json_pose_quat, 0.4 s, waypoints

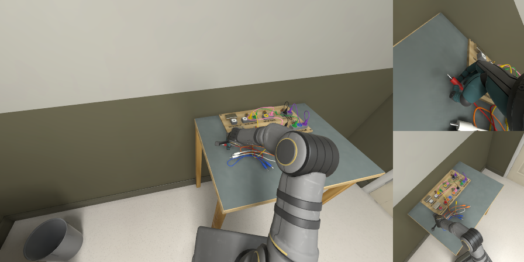R 575 86 -2, 0 0 -100, 100 4 0, 1, tips 15 28 90, 16 47 91, 6 37 58. Base. Camera 20 171 654, 69 10 -71, 15 -99 0
{"arm": {"position": [0.575, 0.086, -0.002], "rotation": [0.001, 0.694, 0.720, -0.001], "gripper": 0.001, "thumb": [0.015, 0.028, 0.090], "index": [0.016, 0.047, 0.091], "middle": [0.006, 0.037, 0.058]}, "base": [0.000, 0.000, 0.000]}

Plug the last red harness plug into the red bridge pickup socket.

{"arm": {"position": [0.574, 0.087, 0.015], "gripper": 0.000, "thumb": [0.016, 0.038, 0.085], "index": [0.017, 0.038, 0.086], "middle": [0.006, 0.037, 0.055]}, "base": [0.000, 0.001, 0.000]}
